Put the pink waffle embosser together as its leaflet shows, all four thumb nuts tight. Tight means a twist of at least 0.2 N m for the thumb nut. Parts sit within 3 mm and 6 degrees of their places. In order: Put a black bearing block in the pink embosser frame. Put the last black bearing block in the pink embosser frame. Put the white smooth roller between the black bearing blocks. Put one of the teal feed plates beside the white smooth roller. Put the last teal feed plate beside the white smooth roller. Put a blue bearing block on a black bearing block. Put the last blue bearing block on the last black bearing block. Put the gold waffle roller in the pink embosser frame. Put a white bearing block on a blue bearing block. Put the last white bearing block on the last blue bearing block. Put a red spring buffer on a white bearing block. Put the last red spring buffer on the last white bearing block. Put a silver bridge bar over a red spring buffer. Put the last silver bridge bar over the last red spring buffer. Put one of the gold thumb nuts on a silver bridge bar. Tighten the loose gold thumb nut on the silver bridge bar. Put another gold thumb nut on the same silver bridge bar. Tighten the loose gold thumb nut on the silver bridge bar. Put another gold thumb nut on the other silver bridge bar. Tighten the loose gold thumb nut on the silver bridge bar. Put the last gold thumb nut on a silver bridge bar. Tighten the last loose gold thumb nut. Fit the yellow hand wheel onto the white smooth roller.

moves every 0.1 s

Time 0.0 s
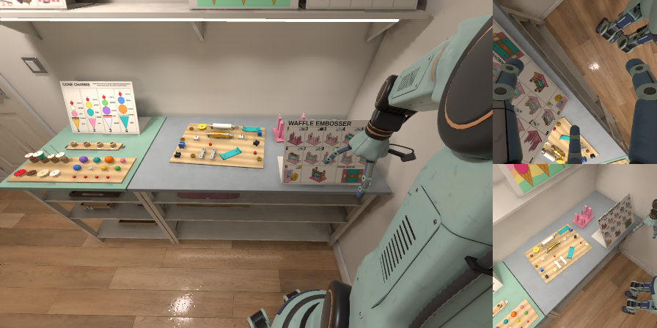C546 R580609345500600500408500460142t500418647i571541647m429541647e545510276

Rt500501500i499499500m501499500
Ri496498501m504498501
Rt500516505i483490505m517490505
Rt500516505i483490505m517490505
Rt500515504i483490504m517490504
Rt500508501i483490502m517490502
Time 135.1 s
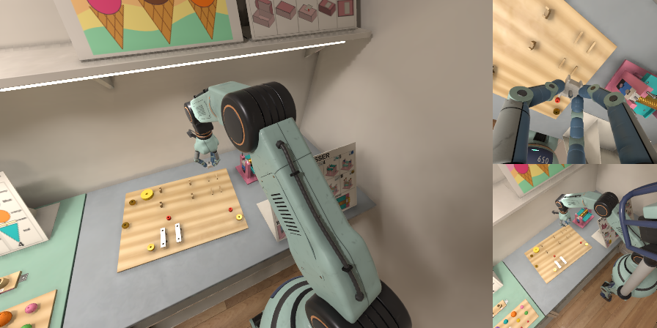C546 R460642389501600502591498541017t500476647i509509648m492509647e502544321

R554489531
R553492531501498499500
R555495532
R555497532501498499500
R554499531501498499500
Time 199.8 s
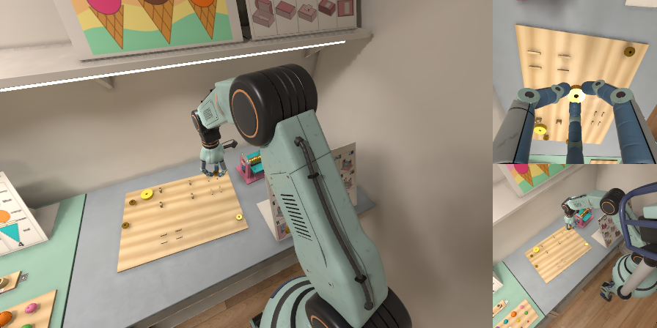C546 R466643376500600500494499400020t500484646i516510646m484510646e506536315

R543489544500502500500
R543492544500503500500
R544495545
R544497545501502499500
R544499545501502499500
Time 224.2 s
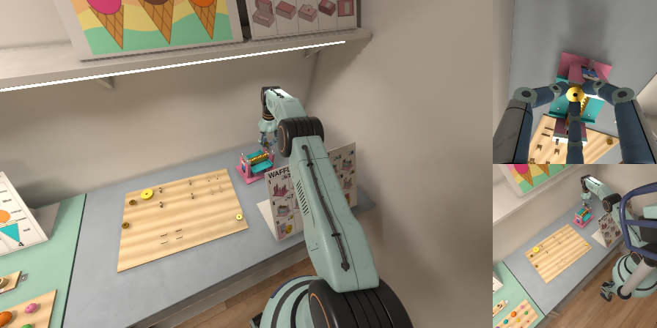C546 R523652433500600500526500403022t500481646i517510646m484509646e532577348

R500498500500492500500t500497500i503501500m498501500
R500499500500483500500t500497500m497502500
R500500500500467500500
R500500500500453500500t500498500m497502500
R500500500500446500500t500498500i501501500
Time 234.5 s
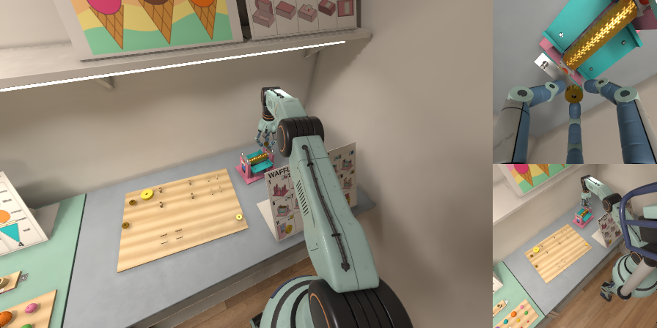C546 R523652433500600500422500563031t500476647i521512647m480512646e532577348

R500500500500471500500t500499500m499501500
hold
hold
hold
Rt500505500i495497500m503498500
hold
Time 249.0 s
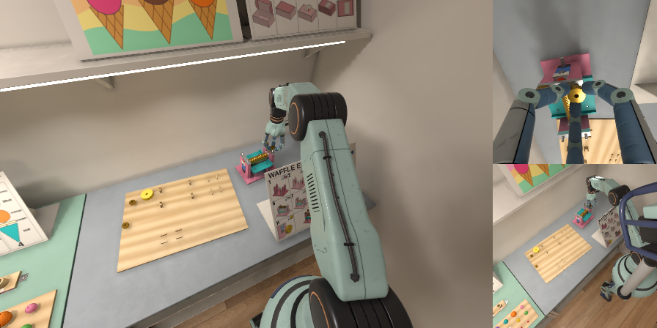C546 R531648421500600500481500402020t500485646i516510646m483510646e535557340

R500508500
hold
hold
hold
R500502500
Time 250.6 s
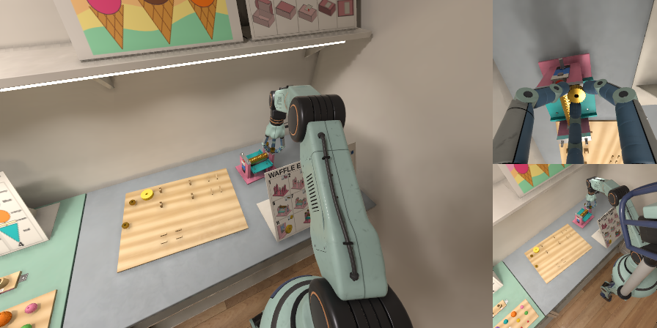C546 R531651421499600499481499402025t500482646i518511646m481512646e535558341

R499499497501500499500t500492500i504502500m496502501
R499501498t500495500i502501500m499500501
R499502499500500500500
hold
hold
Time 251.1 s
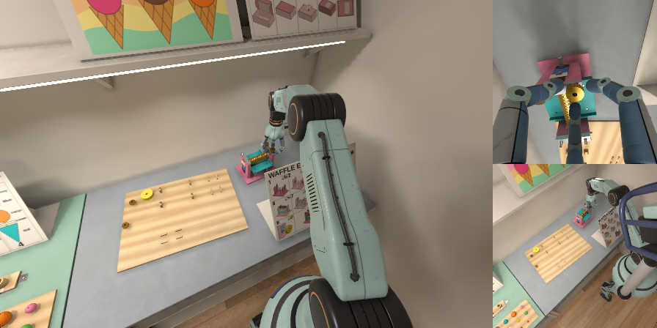C546 R530651420500600500481500402036t500474647i523513646m478513647e535557340

hold
Rt500505500i496498500m505497500
hold
Rt500505500i496497500m505497500
Rt500504500i496497500m503498500
Rt500502500i498499500m503498499
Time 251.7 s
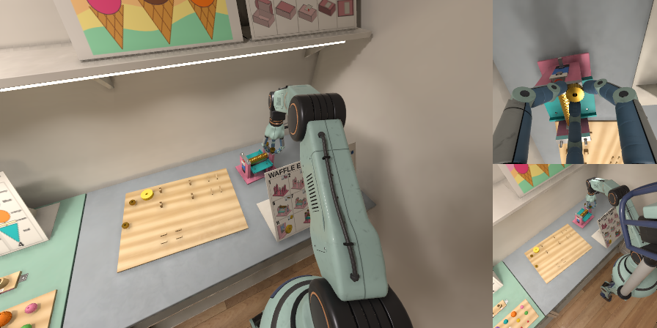C546 R530651420500600500481500402024t500480647i518510647m483510647e535557340

Rt500507497i491495496m510494495
R500500500500501500500t500510495i488493493m513493493
R501500500500508500500t500508496i490494495m510494495
R501499500500518500500t500508496i490494495m510494495
R501499500500533500500t500508497
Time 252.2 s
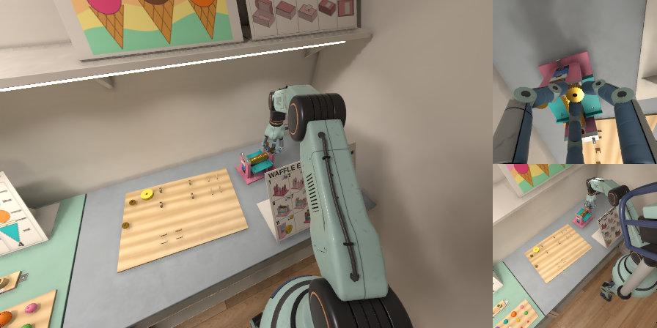C546 R530651420500600500462500407021t500481646i517510646m485509646e535557340

R501499500500546500500t500510496i488493494m512493494
R500499500500553500500t500511496i487492494m513492494
R500499499500554500500t500512495i486492493m514491492
R500499499500553500500
R501499499500554500500t500510495i487493493m513492493
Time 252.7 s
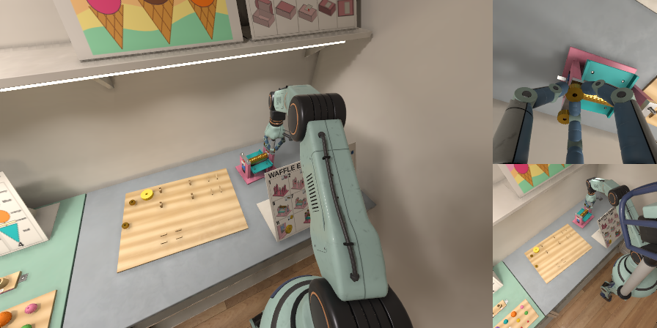C546 R530651421500600500402500480020t500481646i516509646m485509646e535557340

R500499499500554500500t500509496i489493494m511493494
R500499499500555500500i490494495
R500499499500554500500t500508497m510494495
R500499499500554500500i491494496
R500499499500554500500
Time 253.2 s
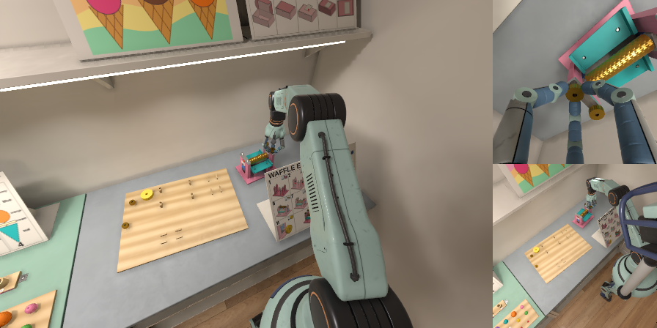C546 R530651421500600500432500574021t500481646i517510646m485509646e535557340

R500500499500555500500m509494495
R499500499500554500500t500507497i491495496
R499499499500554500500i492495496m507494496
R499499499500554500500t500506497
R499500499501554500500i493495496
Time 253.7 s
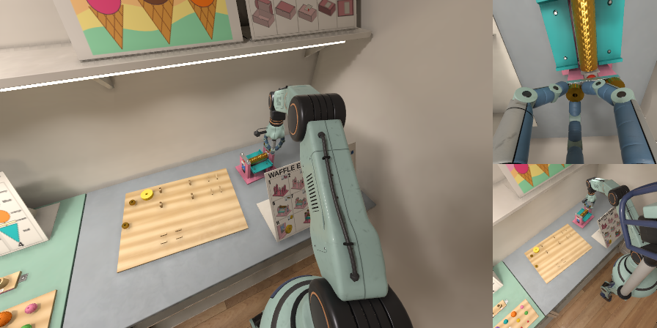C546 R530651420500600500527500596021t500481646i517510646m485509646e535558340

R499500500501554500500
R499499500500555501500
R499499500500554501500t500507497i491494496m509494495
R499499500500554500500t500508497i490494495m510493495
R499499500501554500500
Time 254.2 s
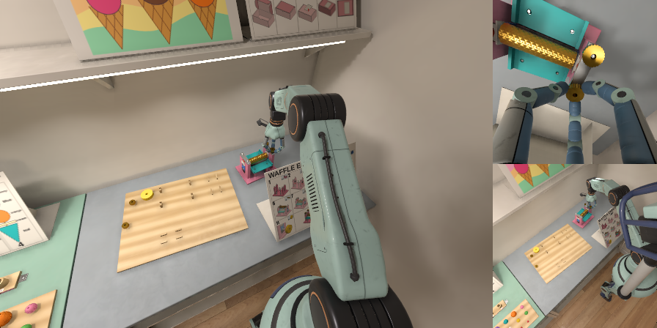C546 R530651420500600500596500527021t500481646i517510646m485509646e535557340

R499499500501554500500
R499499500500554500500
R499500501500554500500
R500500501500555500500t500507497i491494496m508494496
R500499500500554500500
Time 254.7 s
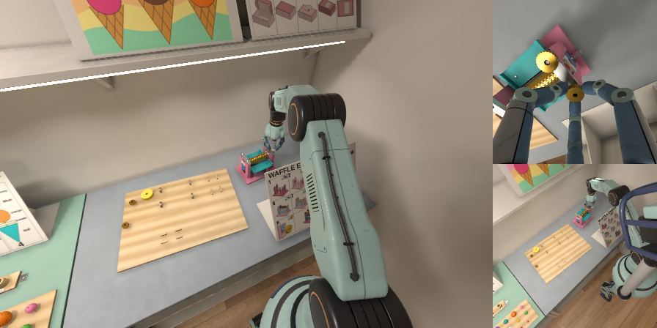C546 R530652420500600500572500431021t500482646i517510646m485509646e535557340

R500499500500553500500t500506497i492494496
R500500500500550500500
R500500500500532500500i492495496m507494496
hold
hold
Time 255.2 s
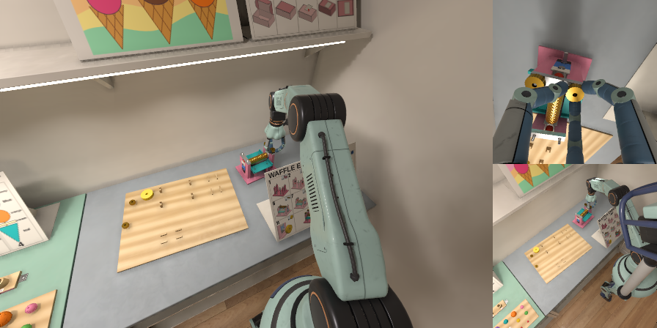C546 R530652420500600500523500403021t500481646i517509646m485509646e535557340

Rt500508497i491495496m508494496
Rt500506498i493496497m506495497
R501499500t500502499i498499499m502498499
R501498500500499500500t500499500i501500500m499501500
R500498501500493500500t500497500i503502500m497502500
R500498501500483500500t500496500i504502500m496502500
R500499500500467500500
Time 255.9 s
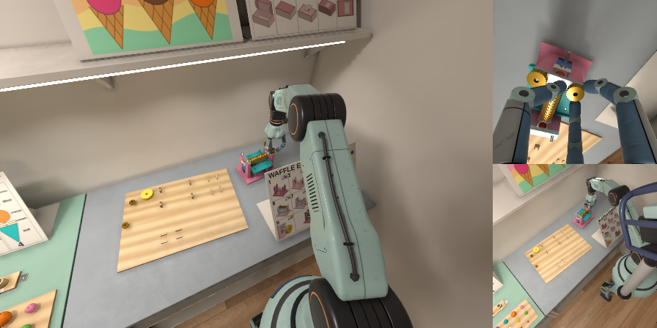C546 R530651421500600500541500409029t500477646i520511646m482511647e535557340

R500500500500453500500i502501500m497502500
R500501500500446500500t500499500
R500501499500445500500t500499500m498501500
R500500499500445500500
R500500500500445500500i500501500
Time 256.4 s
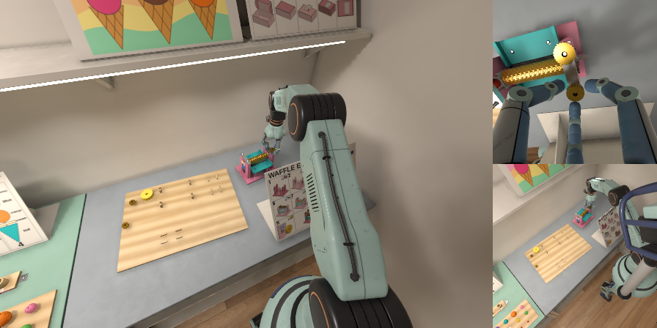C546 R530651420500600500599500486033t500475647i521512646m479512647e535557340

R500500501500445500500
R500500500500446500500
R501500500500445500500
R500500500500446500500
R500500500500446500500
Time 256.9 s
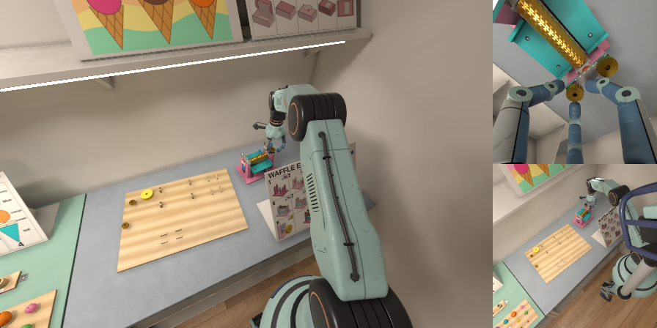C546 R530651421500600500563500578033t500475647i521513646m479512647e535557340

R500500500500445500500
R500500500500446500500
R500500500500445500500
R500500500500445500500
R500500500499445499500
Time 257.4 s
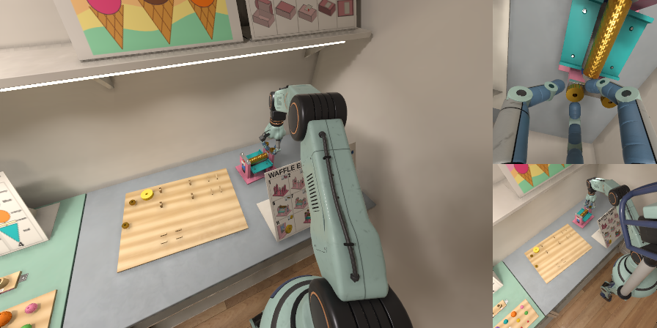C546 R530651420500600500465500594033t500475647i521513646m479512647e535557340

R500500500499446499500
R500500500500445500500
R500500500500445500500
R500500500500446500500
R500501500500445500500
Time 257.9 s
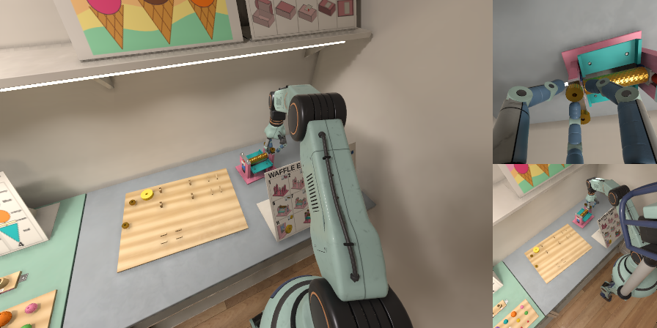C546 R530651420500600500402500518033t500475647i521513646m479512647e535557340

R500501500500446500500
R500500500500445500500
R500500500500445500500
R500500500500445499500
R500500500500445499500
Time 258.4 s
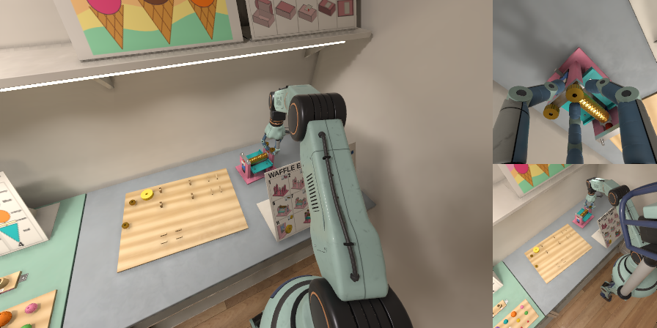C546 R530651420500600500435500424033t500475647i521513646m479512647e535557340

R500500500500445500500
R500500500500449500500
R500500500500468500500
R500500500500489500500
hold
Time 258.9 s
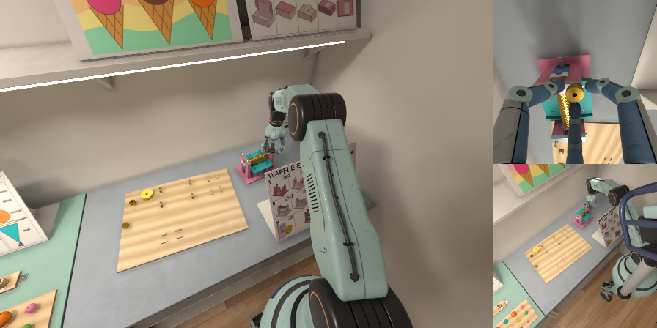C546 R530651420500600500488500401033t500475647i521513646m479512647e535557340

hold
Rt500505500i496497500m505497500
hold
Rt500505500
Rt500502499i498499499m503498499
Rt500507497i492495496m509495496
hold
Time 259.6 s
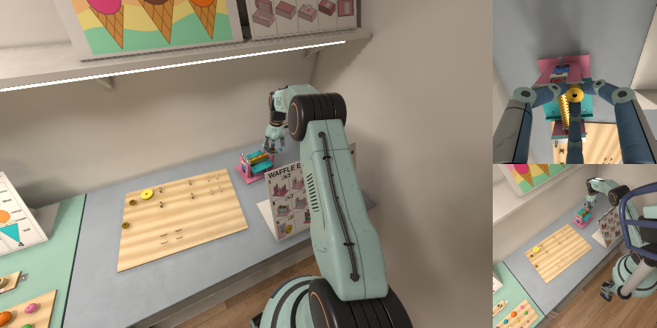C546 R530651420500600500488500401023t500480646i517510646m483510646e535557340

R500500500500503500500t500508497i491495496m510494495
R500499500500522500500t500508497i490495496m510494495
R500499500500542500500
R500500500500550500500i490495495
R500500500500551500500t500509496i489494495m511493494
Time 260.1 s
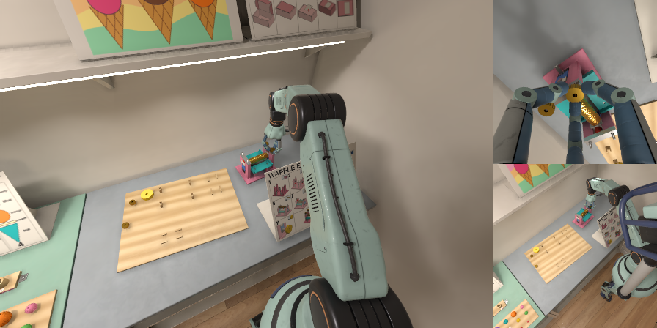C546 R530651421500600500433500425021t500481646i516509646m484509646e535557340

R500500500500553500500i488494494m512492493
R500500500500553500500
R500499500500552500500
R500499500500552500500
R500500500500553500500
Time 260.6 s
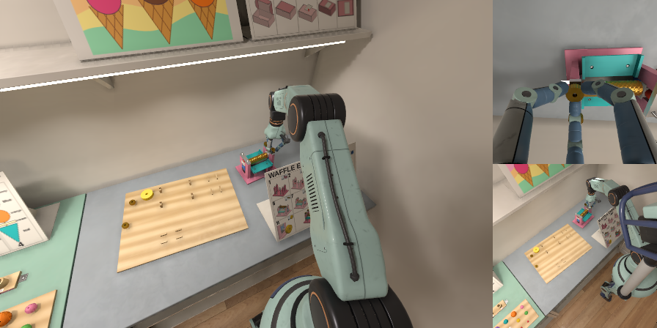C546 R530652421500600500401500515021t500482646i516509646m485509646e535558340

R500500500500553500500
R500499500501552500500m511492494
R500499500501553500500
R500499500500552500500
R500499500500553501500
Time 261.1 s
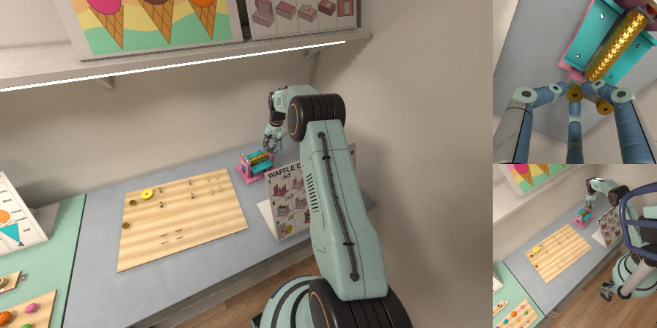C546 R530652421500600500459500591021t500481646i516509646m484509646e535558340

R500500500500552500500
R500499500500552500500
R500499500501552500500
R500500500501553500500
R500499500500552500500
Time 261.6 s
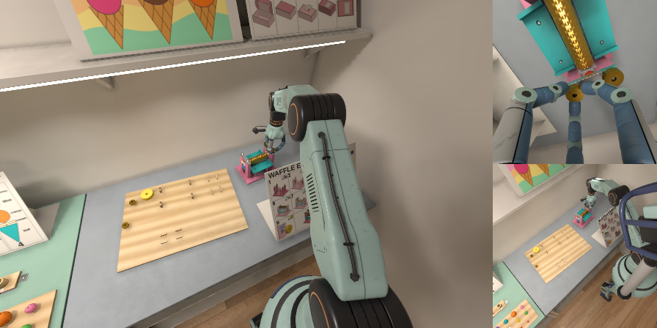C546 R530652421500600500554500584021t500481646i516509646m484509646e535557340

R500499500500553500500
R500500500500552500500
R500499500501553500500
R500499500501552500500
R500499500500552500500
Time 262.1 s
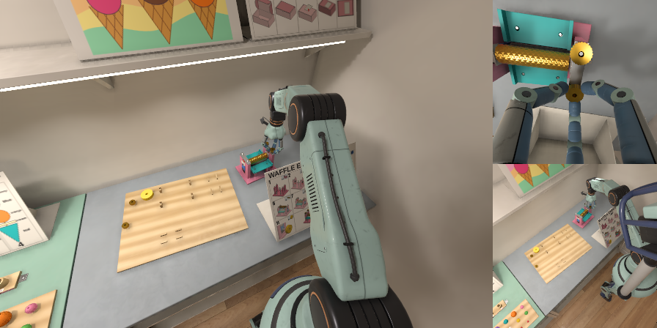C546 R530652421500600500600500502021t500481646i516509646m484509646e535557340

R500499500500552500500
R500500500500553500500
R500500500500552500500
R500499500500553500500
R500499500501553500500
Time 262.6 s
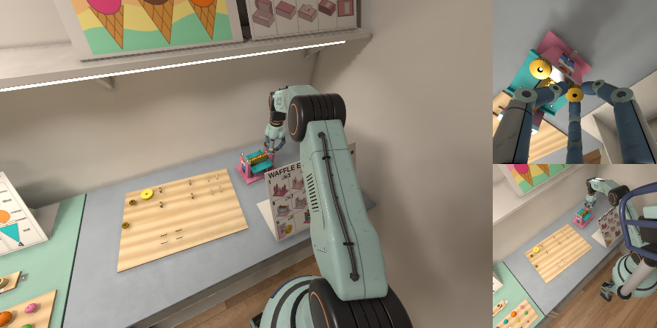C546 R530652420500600500556500417021t500482646i516509646m484509646e535558340

R500499500501549500500
R500499500500530500500
R500499500499511500500
Rt500507497i491495496m509494496
Rt500506498i493497497m507495497
hold
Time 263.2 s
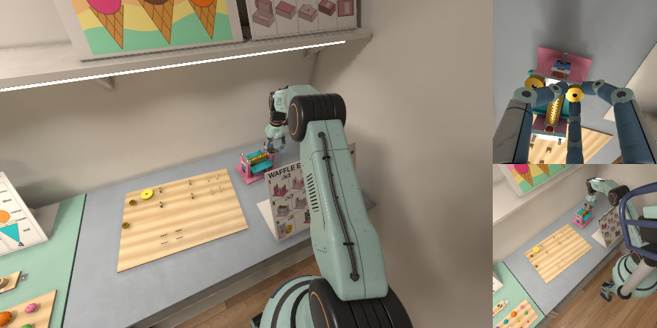C546 R530652420500600500522500402021t500481646i516509646m484509646e535558340

R500500500
Rt500503498i496498498m504497498
R500499500t500500499i500499500m501500500
R500498500500496500500t500498500i502501500m498501500
R500498500500488500500t500496500i503502500m496502500
R499499500500475500500t500496500i503502499
R499500500500459500500i502501500m497502500
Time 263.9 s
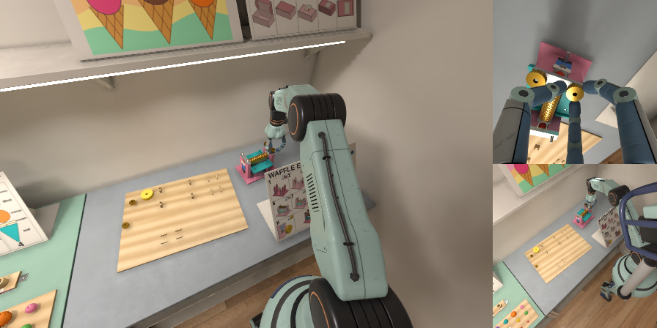C546 R530651421500600500541500409028t500477646i519511646m481511647e535557340

R500500500500448500500t500498500i502501500
R501500500500446500500
R500500500500446500500i501501501
R500501500500445500500i501501501
R500501500500445500500
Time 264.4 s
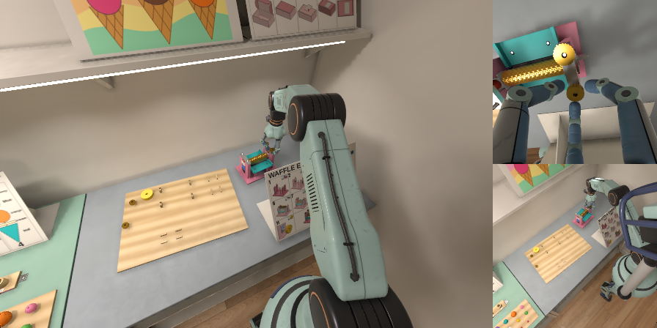C546 R530651421500600500597500475033t500476646i521512646m479512647e535557340

R500500500500445500500
R500500500500445500500
R500500500500445500500
R500500500500445500500
R500500500500446500500
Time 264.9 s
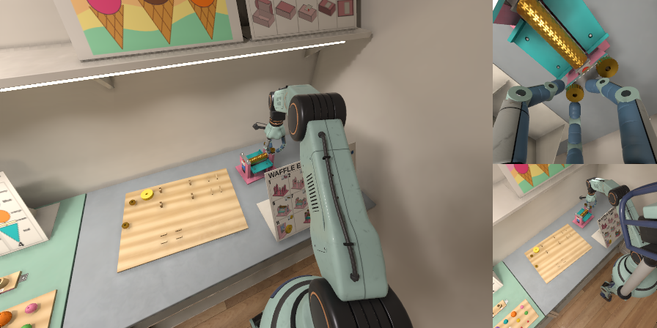C546 R530651421500600500563500578033t500476646i521513647m479512647e535557340

R500500500499445500500
R500500500499445500500
R500500500500446500500
R500500500500445500500
R500500500500444500500
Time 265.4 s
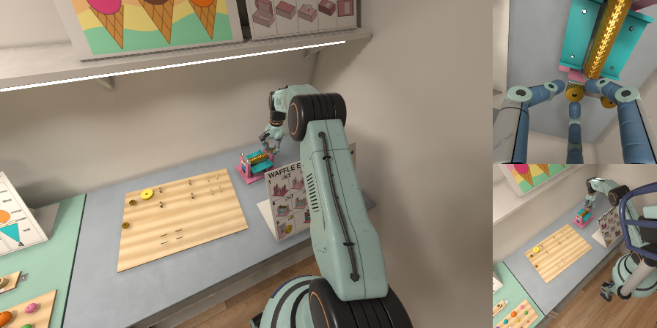C546 R530651421500600500464500593033t500476646i521513647m479512647e535557340

R500501500500446500500
R500501500500445500500
R500500500500446499500
R500500500500446499500
R500500500500445500500
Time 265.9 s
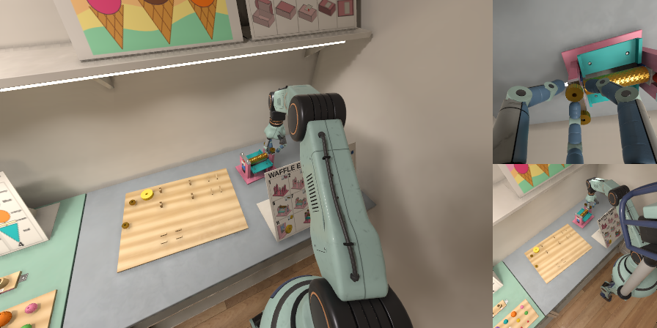C546 R530651421500600500402500518033t500476646i521513647m479512647e535557340

R500500500500444500500
R500500500500446500500
R500500500500445500500
R500500500500445500500
R500500500500445500500
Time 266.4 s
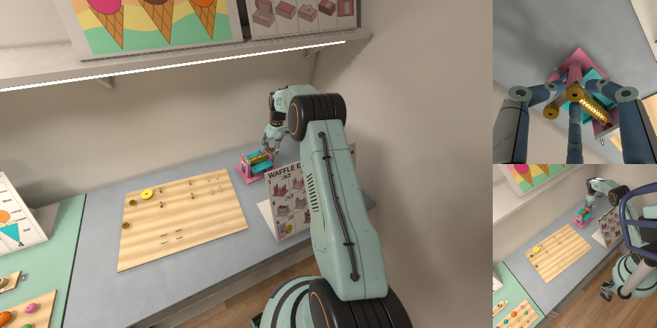C546 R530652421500600500435500424033t500476646i521513647m479512647e535557340

R500501500500445499500
R500501500500458499500
R500500500500479500500
hold
hold
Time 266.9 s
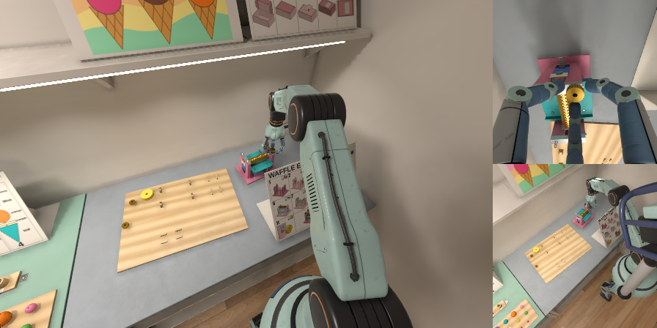C546 R530652421500600500489500401033t500476646i521513647m479512647e535557340

hold
Rt500504501i496497500m505497500
hold
Rt500504500i495497500
Rt500503499i496498499m504498499
Rt500508497i490495496m510494496
Rt500509496i489494494m512493494
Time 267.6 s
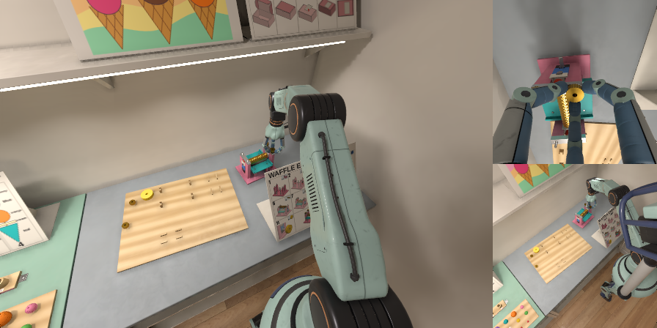C546 R530652421500600500489500401023t500481646i517510647m484509647e535557340

R500500500500512500500m511494494
R500500500500533500500t500506497i491495495m510495495
R500500500500547500500i491496496m509495496
R500500500500551500500i490495495m509494495
R500500500500552500500t500508497i489495495m510493495
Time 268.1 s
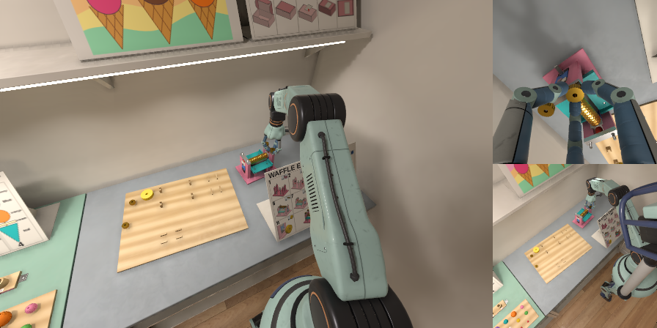C546 R530652421500600500433500426021t500481646i517509646m485509646e535557340

R500499500500552500500i488495495
R500499500500553500500m511493494
R500500500500554500500
R500500500500553500500i489495495m510494495
R500500499500553500500
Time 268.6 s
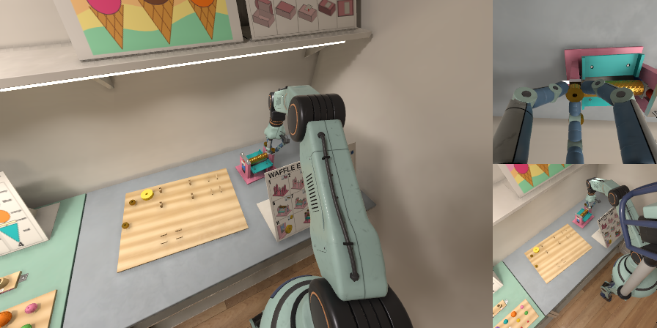C546 R530652421500600500401500516021t500481646i517509646m485509646e535558341

R500500499500552500500t500507497i490496495m509494495
R500500500500552500500
R500500500500552500500i491496496
R500499500501553500500m509495495
R500499500501553500500
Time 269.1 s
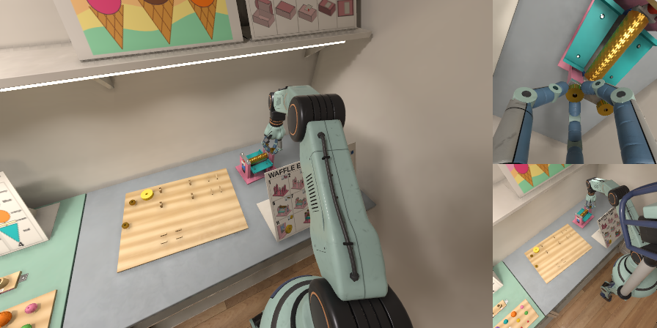C546 R530652421500600500450500587021t500481646i516509646m484509646e535558340

R499500500500552500500
R499500500500553501500
R500499500501552501500i490496495m510494495
R500499500501552500500
R499500500500553500500
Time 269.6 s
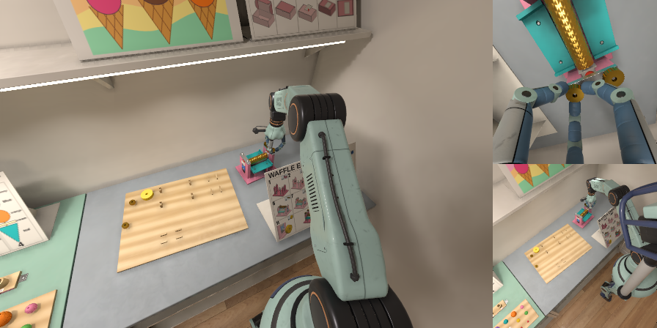C546 R530652421500600500554500584021t500481646i516509646m484509646e535557340

R499500500500552500500
R500499500500553500500t500507497i490495495m511493494
R500499500500552500500i489495495m512493494
R500500500500552500500t500508497
R500499500501552500500
